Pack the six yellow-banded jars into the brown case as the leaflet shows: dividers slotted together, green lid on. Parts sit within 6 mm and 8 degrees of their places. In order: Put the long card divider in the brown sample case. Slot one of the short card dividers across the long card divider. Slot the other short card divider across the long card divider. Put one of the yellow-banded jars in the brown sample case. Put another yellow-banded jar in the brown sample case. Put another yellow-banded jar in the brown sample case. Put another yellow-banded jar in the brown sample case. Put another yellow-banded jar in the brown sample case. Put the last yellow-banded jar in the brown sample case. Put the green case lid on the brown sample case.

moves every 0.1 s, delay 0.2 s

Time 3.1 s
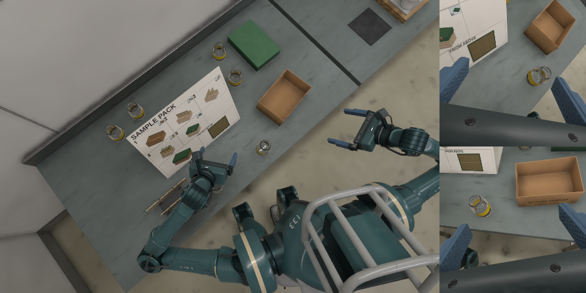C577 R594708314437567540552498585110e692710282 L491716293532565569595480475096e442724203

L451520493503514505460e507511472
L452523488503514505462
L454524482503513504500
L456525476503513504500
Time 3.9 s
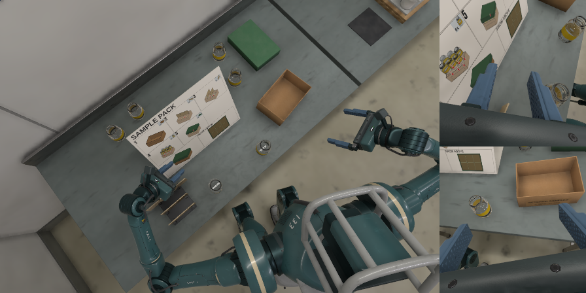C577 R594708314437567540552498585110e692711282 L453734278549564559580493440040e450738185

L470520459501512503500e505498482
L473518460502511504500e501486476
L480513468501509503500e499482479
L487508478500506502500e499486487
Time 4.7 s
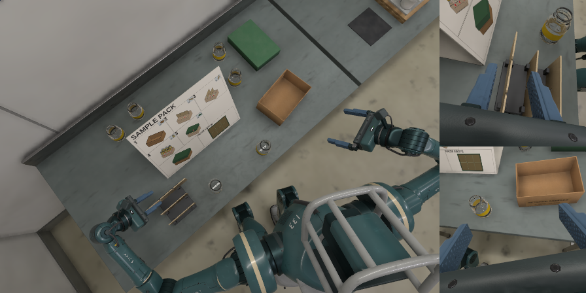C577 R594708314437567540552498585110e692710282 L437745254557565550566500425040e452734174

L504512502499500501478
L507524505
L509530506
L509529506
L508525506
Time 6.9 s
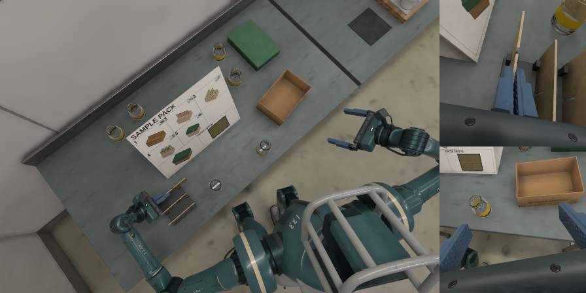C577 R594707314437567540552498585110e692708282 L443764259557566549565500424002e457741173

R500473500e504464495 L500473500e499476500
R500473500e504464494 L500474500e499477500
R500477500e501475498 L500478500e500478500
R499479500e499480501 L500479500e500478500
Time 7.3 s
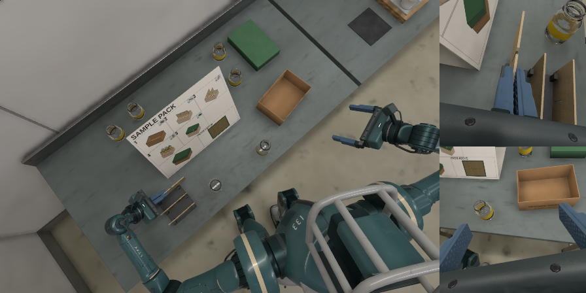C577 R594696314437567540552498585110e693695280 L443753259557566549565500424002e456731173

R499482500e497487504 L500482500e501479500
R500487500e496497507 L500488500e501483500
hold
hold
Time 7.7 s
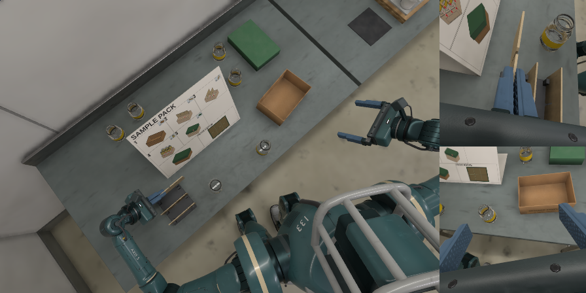C577 R594688314437567540552498585110e692690282 L443745259557566549565500424002e457722173

hold
hold
L500499500
L501494501
L504483503
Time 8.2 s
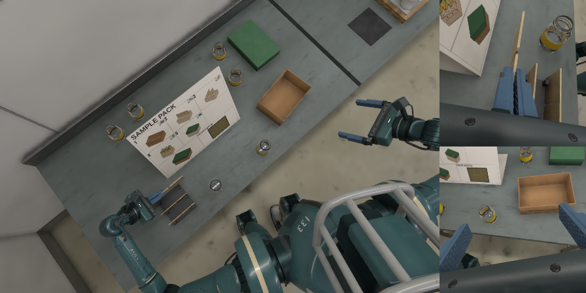C577 R594688314437567540552498585110e692690282 L443745259557566549565500424002e457722173

L511477509499499500500
L524480520499498500500
L535488530
L540495534500499500500
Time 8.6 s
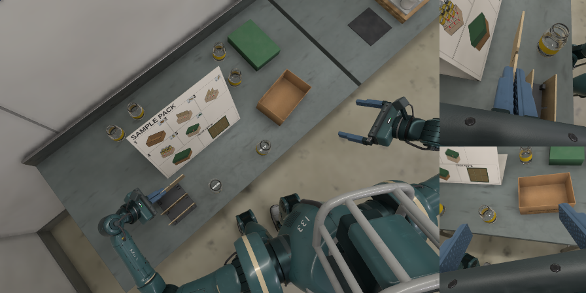C577 R594688314437567540552498585110e692690282 L447739262556566549566500425002e455720174

L540499535500498500500
L540500535500498501500
L541500535500498501500e490495521
L541500536500498500500e491500527
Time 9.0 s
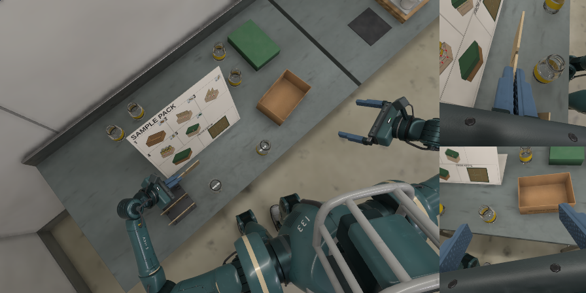C577 R594688314437567540552498585110e692690282 L463737276555567550568499426002e451717180

L540500536500498500500e494507533
L540500536500498500500e499515539
L541500535500498500500e505520544
L541500536500498500500
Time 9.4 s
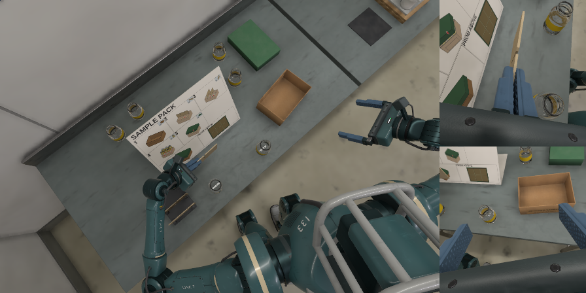C577 R594688314437567540552498585110e692690282 L481737291553568551569499428002e449720193

L541500536500498501500
L541500536
L542501536499498500500
L542501536499498500500
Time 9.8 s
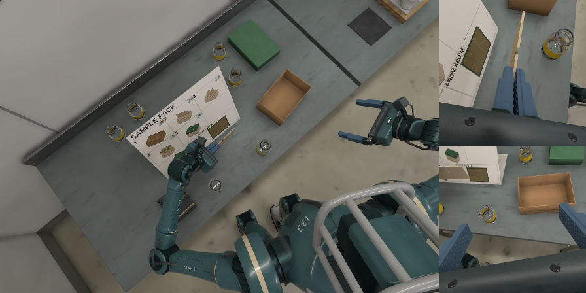C577 R594688314437567540552498585110e692690282 L498736307551569551571500429002e453728213

L541501536
L541501536500498501500e528509546
L541502536
L541502536500498501500
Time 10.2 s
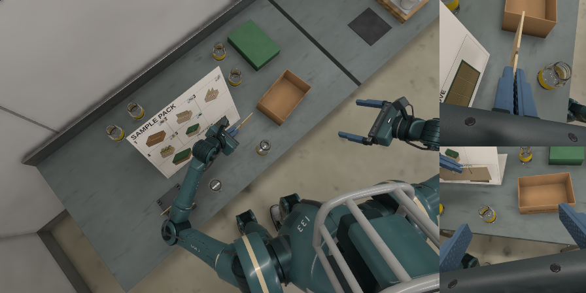C577 R594688314437567540552498585110e692690282 L516737322550569552572499431002e463732234

L541503536
L542503536499498500500
L542504536
L541504535500498501500
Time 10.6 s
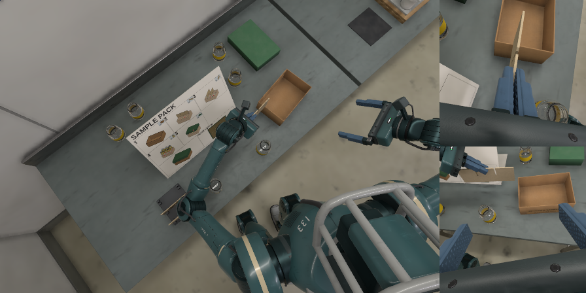C577 R594688314437567540552498585110e692690282 L533738337548570552574500432002e476732251

L541504535500498501500
L541505535e542490529
L540505535500499500500
L539506533499498500500
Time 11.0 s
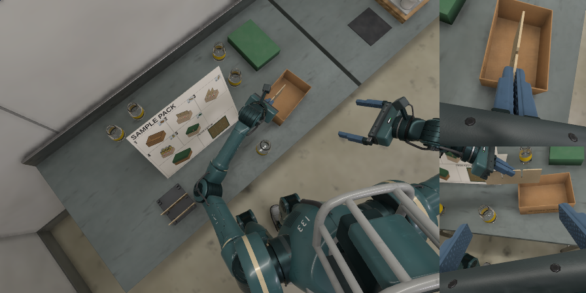C577 R594688314437567540552498585110e692690282 L551739352547571553575499434002e491728264

L533505528
L524503520500499501500
L514502513
L506501506
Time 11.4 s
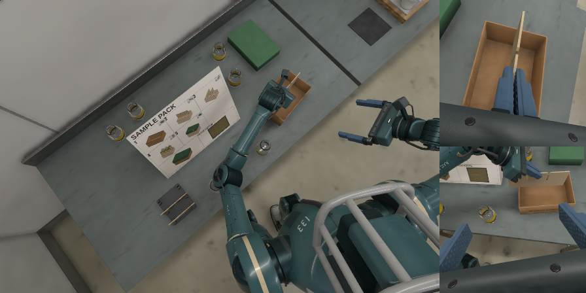C577 R594688314437567540552498585110e692690282 L566741365545572553576499436002e506721273

hold
hold
hold
L500505500501500501500
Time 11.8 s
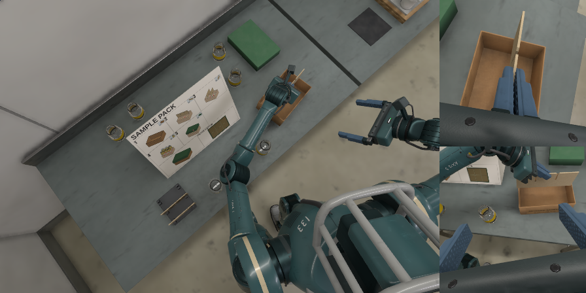C577 R594688314437567540552498585110e692690282 L568742367545572553577500436002e508720274

L501510500
L501511501
L501508502
L503505502
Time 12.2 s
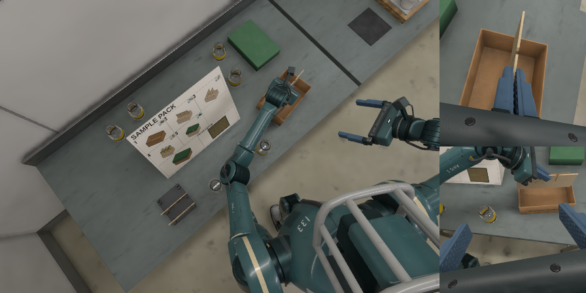C577 R594688314437567540552498585110e692690282 L568745367544572554577501436002e508721273

L503503503
L501503502502500499500
L499504499504500497500
L497505497505500496500
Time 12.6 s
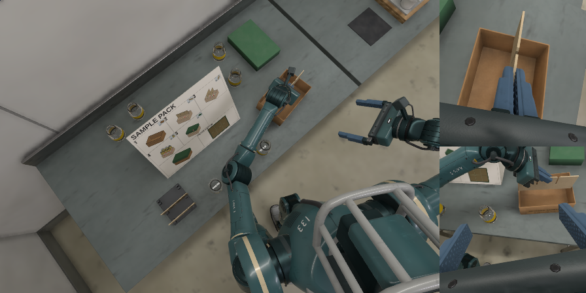C577 R594688314437567540552498585110e692690282 L569746368545571554577501436002e509721273

L497504498504500497500
L499504499502500498500
L500503500
hold
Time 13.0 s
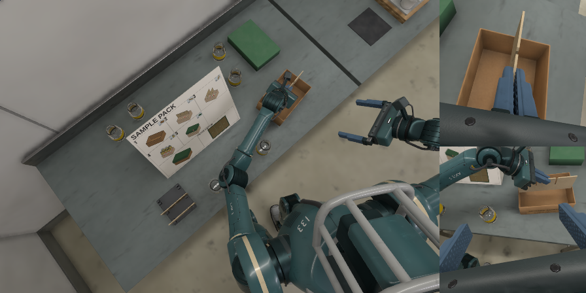C577 R594688314437567540552498585110e692690282 L569748367548566558577501436002e507725270

L500501500
hold
hold
L500506500501501500500
L499512500
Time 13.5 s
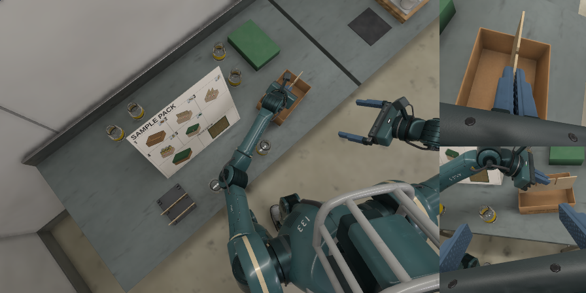C577 R594688314437567540552498585110e692690282 L569749367548566558577501436002e507726270

L499517500
L500519500
L501520500
L500520499
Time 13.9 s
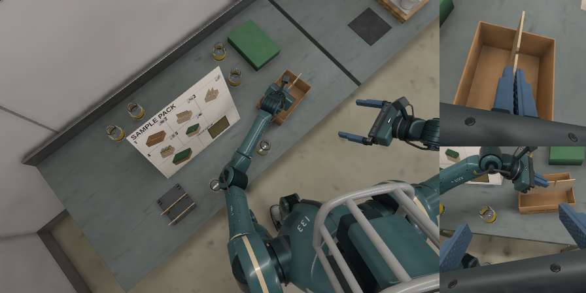C577 R594688314437567540552498585110e692690282 L568755367548565558576502435002e507728269

L499517500
L499512500
L500509500
L500506500
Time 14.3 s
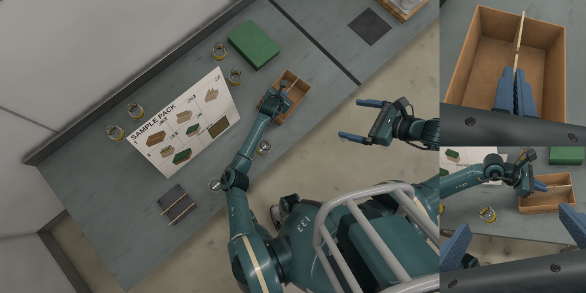C577 R594688314437567540552498585110e692690282 L568762367549565558576502435002e508729268

L500504500
hold
L500501500
hold
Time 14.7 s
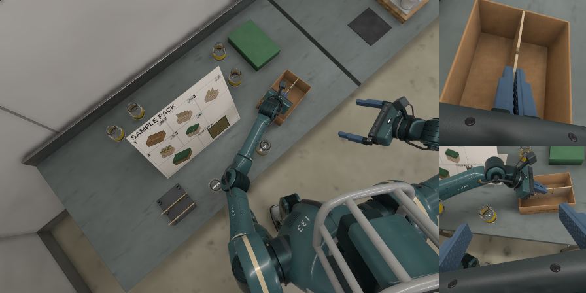C577 R594688314437567540552498585110e692690282 L568764367549565558576502435002e509730267

hold
L500500500500500500510
L500500500500500500506
hold
hold
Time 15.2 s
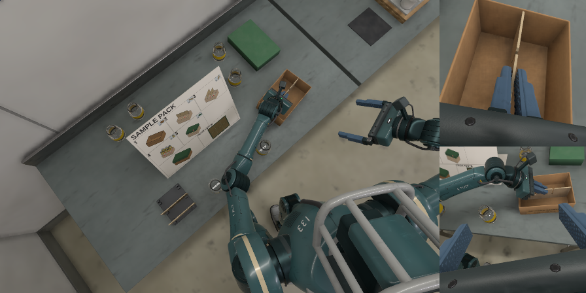C577 R594688314437567540552498585110e692690282 L568764367549565558576502435006e509730267

hold
hold
hold
L500488500500500500524
L500474500
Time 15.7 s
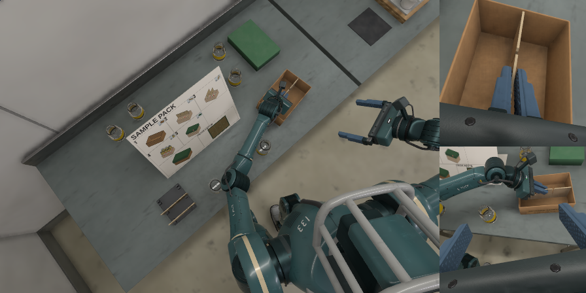C577 R594688314437567540552498585110e692690282 L568764367549565558576502435006e509730267

L497461498e493493504
L493455494500501500500e488493503
L485456486501506499500
L477462478501511498500
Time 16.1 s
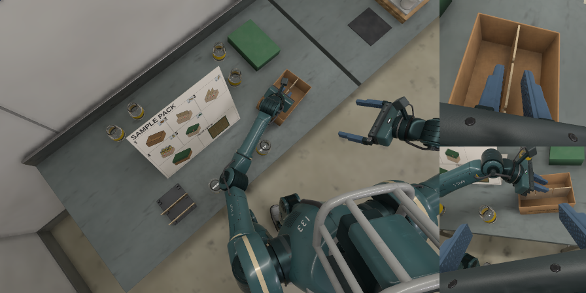C577 R594688314437567540552498585110e692691282 L568752367549565558576502435030e505727269

L471468472501514497500
L469472470502514497500
L468478469502514497500
L469484470501513497500
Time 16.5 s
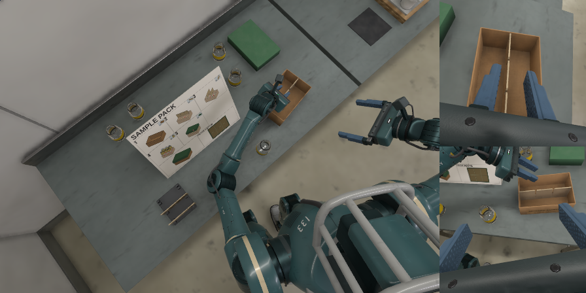C577 R594688314437567540552498585110e692690282 L557737357559563551565501424030e491727265

L475491476501510497500
L483497483501507498500
L491500491
hold
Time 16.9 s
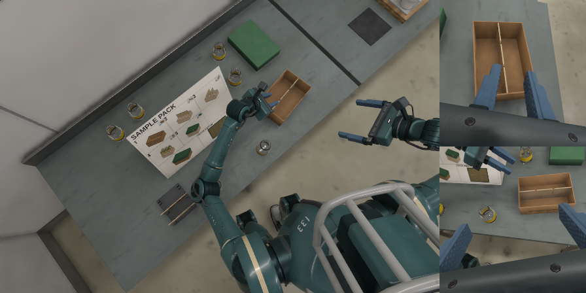C577 R594688314437567540552498585110e692690282 L546731346568559543553501415030e481728258

hold
hold
hold
hold
B500503502
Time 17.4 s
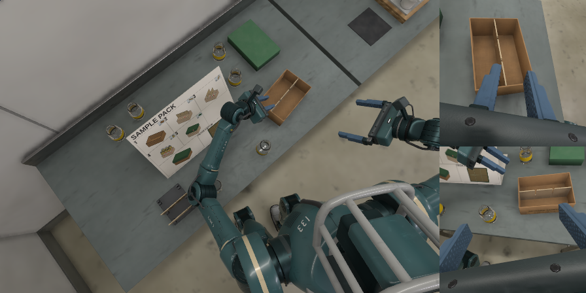C577 R594688314437567540552498585110e692690282 L544731344569559541551500414030e480728258

B500509506
B500516510
B500522514
B500527517
B500531519
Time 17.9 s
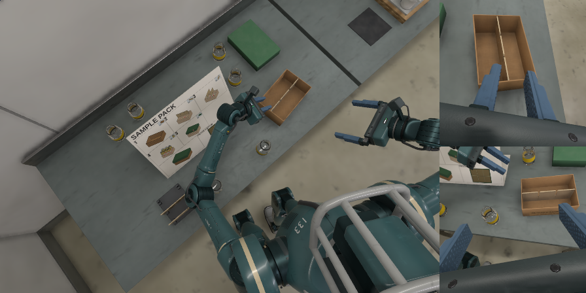C577 R588688313436567538550498586110e685690283 L537731342568559543553500415030e473728253

B500534521
B500535522
B500535523
B500534522
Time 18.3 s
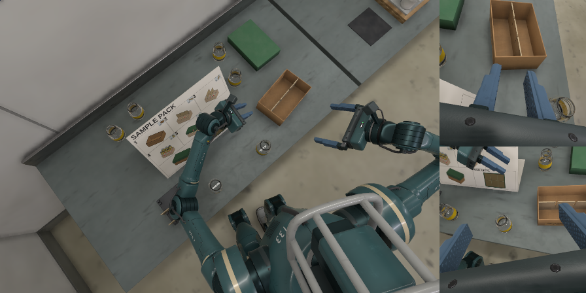C577 R569688309434567535545498589110e667690284 L517731335566559547558500418030e458728242

B500531520
B500527517
B500523514
B500517511
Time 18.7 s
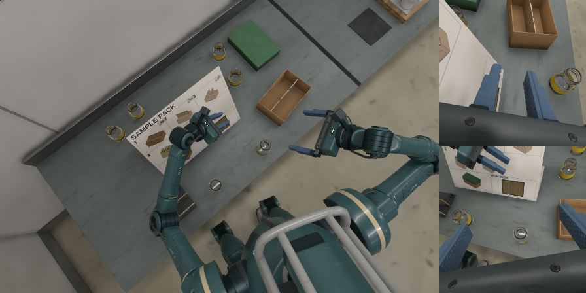C577 R550688303432567530540498592110e650690285 L496731326563559551563500422030e444728230

B500511507
hold
hold
hold
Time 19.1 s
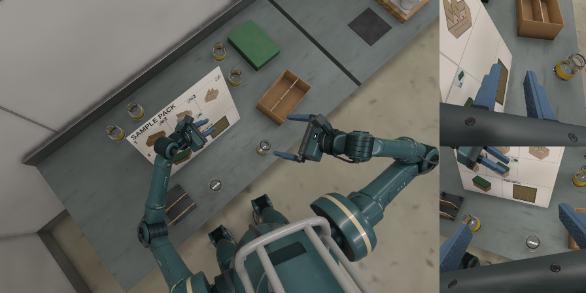C577 R541688300432567529537498593110e643690285 L487731321561559553565500424030e439728225

hold
hold
R491508503500495500460e497504504 L490500494500497500500
R483517507500490500460e490511510 L478500488500494500500
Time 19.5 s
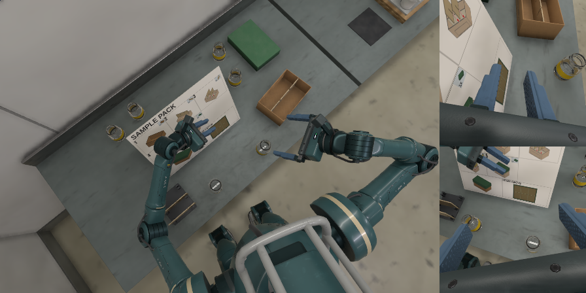C577 R542688300431567529537498593110e644690285 L488731321561559552565500424030e439728225

R474524509500486501460 L465501481500492500500
R468529508499483501460 L457500476500490500500
R464532505499483501460 L453500473500488500500
R461533502500484500462 L452500473500488500500
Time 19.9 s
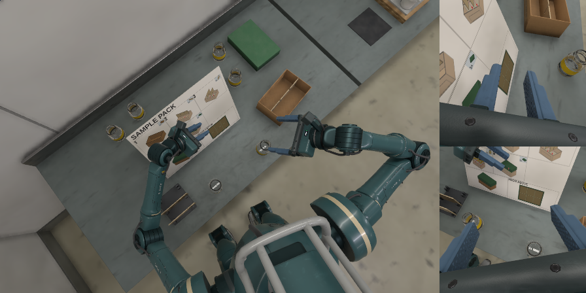C577 R533696303427566517522499598082e636700291 L477731315556559558572501430030e432730214

R458533497500485500500 L451500473500488500500
R456533492500486501500 L451500473500488500500e486500460
R457531486500486501500 L452500472500488500500
R457529481500486501500 L452500472500488500500
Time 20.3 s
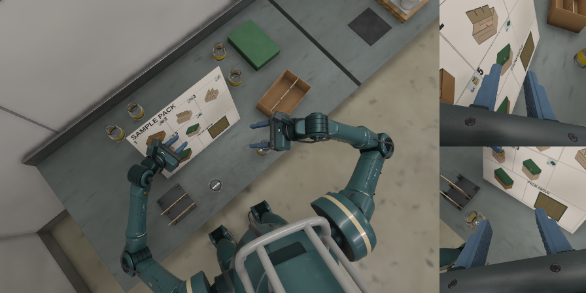C577 R516710303425566498498500600046e619715299 L456731303544559568583501445030e424730196

R457527476500487501500 L451500472500487500500
R459526472500488501500 L451500472500487499500
R461524468500488500500 L451500472500488500500
R463523465500488500500 L451500472500488500500
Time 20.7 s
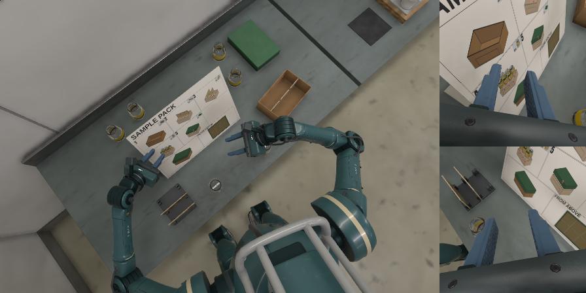C577 R498722294426565483477500597040e602725301 L435731291531559575592500461030e420728179

R465521462500490501500 L451500472500488500500e498490468
R467520460499491501500 L452500473500488500500
R469519457499490501500 L456500475500489500500
R472519455500488500500 L462500478500490500500
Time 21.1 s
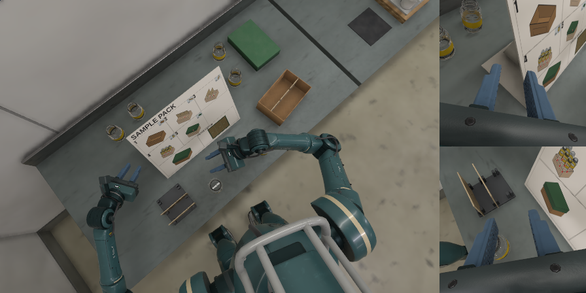C577 R482732279429565471462500592040e586732299 L414731279518558579598500478030e418723164

R473518454500488500500 L473500484500493500500
R474517454500488501500 L484500491500496500500
R477517455500488501500 L493500496499498500500
R480516458499489501500
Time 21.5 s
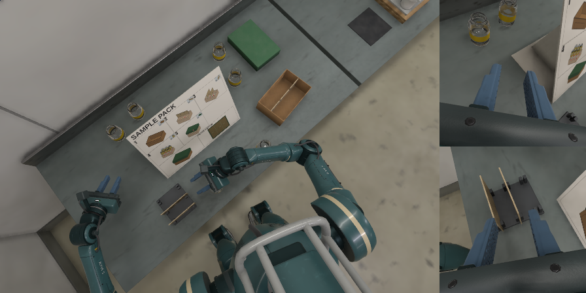C577 R470740260435564459446500584040e571736294 L400731271508558581600500491030e418719158

R485511468499493501500 L500500500
R490507478500495500500
R495503489
hold
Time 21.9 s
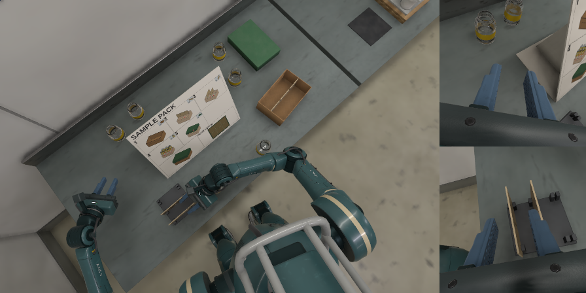C577 R462746244441563450435500576040e562738289 L399731270507559580600500492030e418719157

hold
hold
hold
R493509494500500500478
R487517487
